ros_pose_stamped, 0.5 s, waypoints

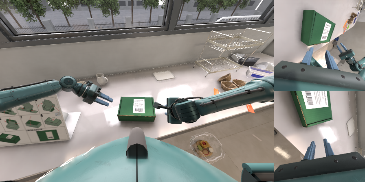R 386 -166 988, 55 -1 -84, 83 -1 55, 28. L 425 161 1006, -2 -77 -64, -1 -64 77, 40. Base. Head 0 46. Camera 110 0 1422, 70 0 -72, 0 -100 0
right_pose: {position: {x: 0.3859, y: -0.1659, z: 0.9875}, orientation: {x: 0.684, y: 0.671, z: 0.200, w: 0.206}}
right_gripper: {position: 0.0284}
left_pose: {position: {x: 0.4251, y: 0.1606, z: 1.0061}, orientation: {x: 0.905, y: -0.007, z: -0.009, w: 0.424}}
left_gripper: {position: 0.0400}
base: {forward: 0.0000, left: 0.0000, turn_left: 0.000}
head: {pan: 0.001, tilt: 0.800}

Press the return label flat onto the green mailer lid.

finished: true
